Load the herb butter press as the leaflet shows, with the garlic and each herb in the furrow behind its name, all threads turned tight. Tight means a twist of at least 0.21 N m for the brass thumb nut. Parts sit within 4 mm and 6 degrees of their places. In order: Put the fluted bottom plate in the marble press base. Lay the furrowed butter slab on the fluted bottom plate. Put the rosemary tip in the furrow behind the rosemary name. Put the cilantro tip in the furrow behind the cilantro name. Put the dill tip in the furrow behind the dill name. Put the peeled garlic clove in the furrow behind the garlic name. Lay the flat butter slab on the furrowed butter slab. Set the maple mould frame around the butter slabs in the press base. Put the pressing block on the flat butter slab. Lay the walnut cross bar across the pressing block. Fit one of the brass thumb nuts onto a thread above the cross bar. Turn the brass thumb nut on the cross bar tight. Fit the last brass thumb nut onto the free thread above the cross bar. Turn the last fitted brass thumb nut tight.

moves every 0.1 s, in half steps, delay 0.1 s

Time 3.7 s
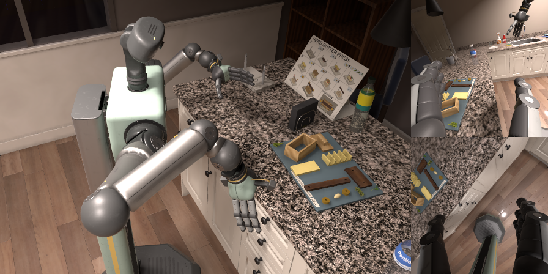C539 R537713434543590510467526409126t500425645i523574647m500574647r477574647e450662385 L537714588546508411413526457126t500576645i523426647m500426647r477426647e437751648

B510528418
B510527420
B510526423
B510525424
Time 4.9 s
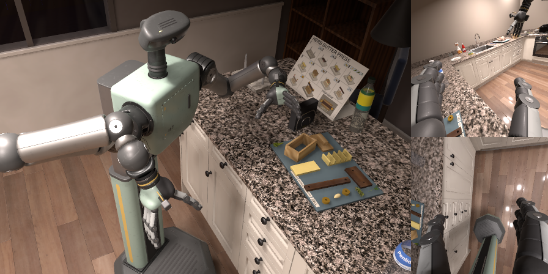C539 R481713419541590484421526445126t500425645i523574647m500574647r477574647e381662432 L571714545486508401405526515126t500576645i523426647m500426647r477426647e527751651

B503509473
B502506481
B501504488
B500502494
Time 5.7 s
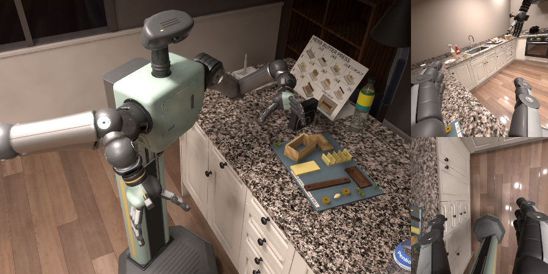C539 R474713419539590480416526452126t500425645i523574647m500574647r477574647e374662442 L573714538478508403406526523126t500576645i523426647m500426647r477426647e540751646

E505501
E523505
E552511
E584518
E613524
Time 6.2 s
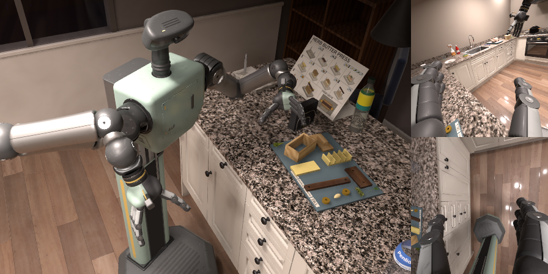C539 R474713419539590480416526452126t500425645i523574647m500574647r477574647e374662442 L573714538478508403406526523126t500576645i523426647m500426647r477426647e540751646

E637529
E651532
E655533
E649532
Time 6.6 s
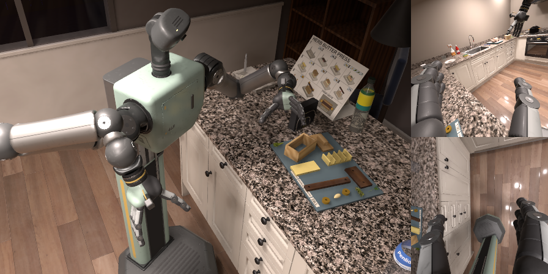C539 R474713419539590480416526452126t500425645i523574647m500574647r477574647e374662442 L573714538478508403406526523126t500576645i523426647m500426647r477426647e540751646

E632528
E608523
E577516
E544510
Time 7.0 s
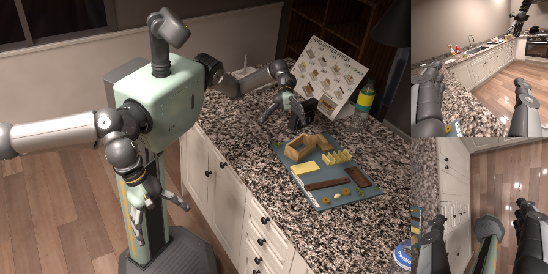C539 R474713420539590480416526452126t500425645i523574647m500574647r477574647e374662442 L573714538478508403406526523126t500576645i523426647m500426647r477426647e540751646

hold
hold
hold
hold
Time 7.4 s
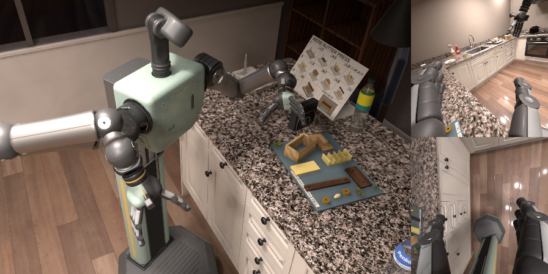C539 R474713420539590480416526452126t500425645i523574647m500574647r477574647e374662442 L573714538478508403406526523126t500576645i523426647m500426647r477426647e540751646

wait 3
L503498502499498497500
L514496500497494493500
L529494499495490490500e505508489
L545492500494484487500e506512483
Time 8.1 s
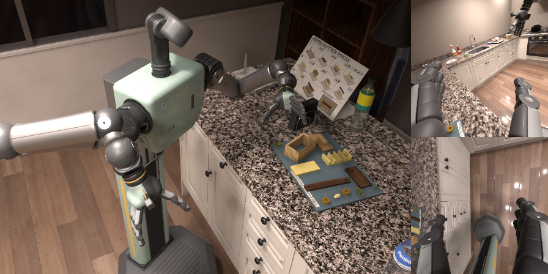C539 R474713420539590480416526452126t500425645i523574647m500574647r477574647e374662442 L575714538480507402406528521126t500576645i523426647m500426647r477426647e540751646

L561490501493480481500e507514478
L574490502492476476500e509516475
L587490505493470474500e509520470
L599488508493466470500e512522463
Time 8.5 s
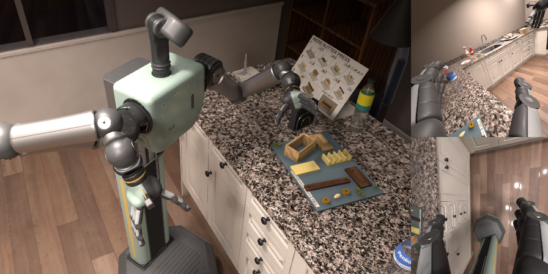C539 R474713420539590480416526452126t500425645i523574647m500574647r477574647e374662442 L591712538498503400410544503126t500576645i523426647m500426647r477426647e542755640

L607488511497462467500e515522457
L615494516500458467500e517522451
L619498521504456467500e519522448
L626504525509454468500e521520440
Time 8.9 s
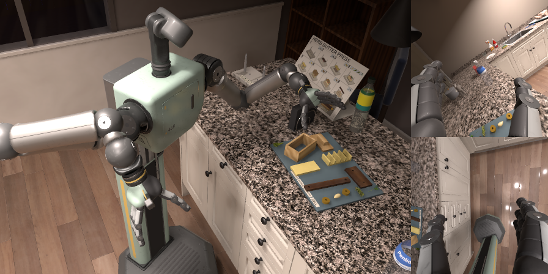C539 R474713420539590480416526452126t500425645i523574647m500574647r477574647e374662442 L613711540523499403424562482126t500576645i523426647m500426647r477426647e545759632

L628512526514454471500e526516433
L626520525520454475500e529514428
L619530521528456478500e530510422
L609540515535462482500e531504418
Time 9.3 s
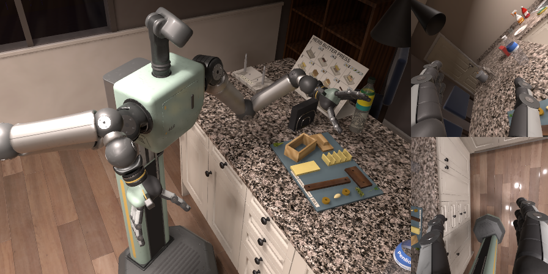C539 R474713420539590480416526452126t500425645i523574647m500574647r477574647e374662442 L641714545553500415448579468126t500576645i523426647m500426647r477426647e551762618

L601548505541466488500e533496414
L587552494545474493500e533490414
L574558481552482497500e534484408
L557560465557492500500e534478405
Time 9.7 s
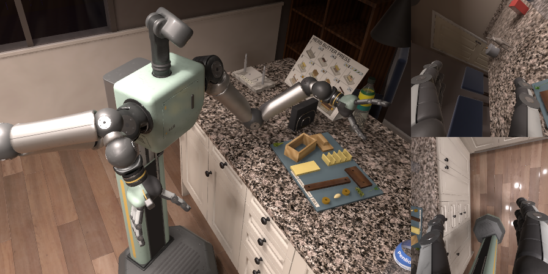C539 R474713420539590480416526452126t500425645i523574647m500574647r477574647e373662442 L664724546572516432464592483126t500576645i523426647m500426647r477426647e558761601

L541560450560500502500e531470406
L526554441560508507500e530464408
L515548439555512514500e528456414
L510544447544506528500e526452422
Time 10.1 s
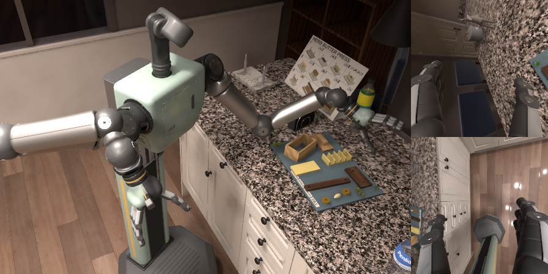C539 R474713419539590480416526452126t500425645i523574647m500574647r477574647e373662442 L674738537571543445463590523126t500576645i523426647m500426647r477426647e565755581

L508544469527486543500e522452438
L504546493509468553500e518462464
L497544512499456554500e518470483
L491542522498452551500e517476492
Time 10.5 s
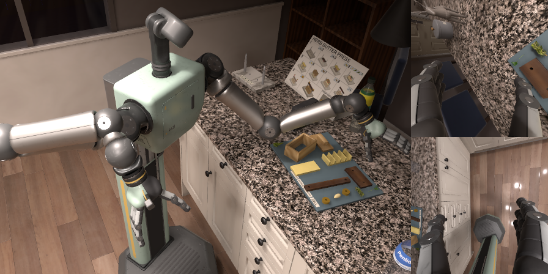C539 R474713419539590480416526452126t500425645i523574647m500574647r477574647e373662442 L676749529556573461437568536126t500576645i523426647m500426647r477426647e570745567

L487536527502454549500e520474498
L484530530505458544500
L480524535508460540500
L479520541510462537500
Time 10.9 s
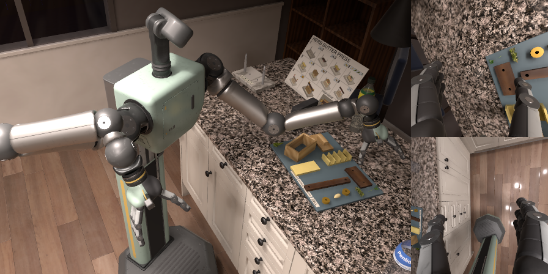C539 R474713419539590480416526452126t500425645i523574647m500574647r477574647e373662442 L673758535533592480407535507126t500576645i523426647m500426647r477426647e575738567

L478516543512464534500
L479510541511468528500
L478506538511472524500
L480504532509476520500
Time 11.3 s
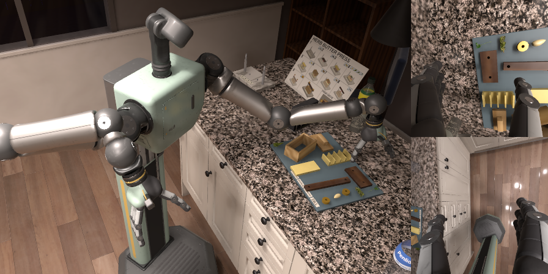C539 R474713419539590480416526452126t500425645i523574647m500574647r477574647e373662442 L668762544513599494402512483126t500576645i523426647m500426647r477426647e579733570

L483504527506480516500
L487500520504484512500
L490498515504488509500
hold
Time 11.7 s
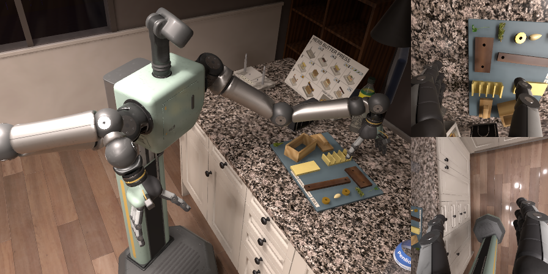C539 R474713419539590480416526452126t500425645i523574647m500574647r477574647e373662442 L665763549504600499404503471126t500576645i523426647m500426647r477426647e580731571

L497500505
L496500502500500500500
hold
hold
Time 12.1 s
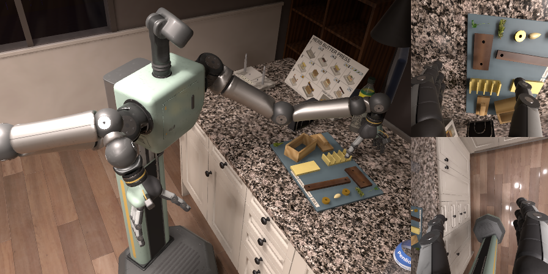C539 R474713419539590480416526452126t500425645i523574647m500574647r477574647e373662442 L664763550501600501405501468126t500576645i523426647m500426647r477426647e580731571

L499498502
hold
L499510502t500496500i500504500m500504500r500504500
L496528502t500493500i500507500m500507500r500507500
L492550505500502500500t500490500i500510500m500510500r500510500
L491568506t500489500i500510500m500510500r500510500
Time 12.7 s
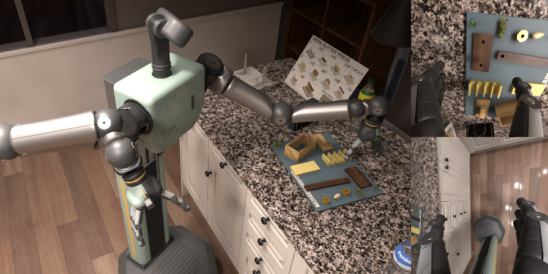C539 R474713419539590480416526452126t500425645i523574647m500574647r477574647e373662442 L664767550501600501405501468121t500570645i523432647m500432647r477432647e580732572

L492570505500502500500t500491500i500510500m500510500r500510500
L495554504t500493500i500510500m500510500r500510500
L498530503t500494500i500511500m500511500r500511500
L497512501t500494500i500511500m500511500r500511500
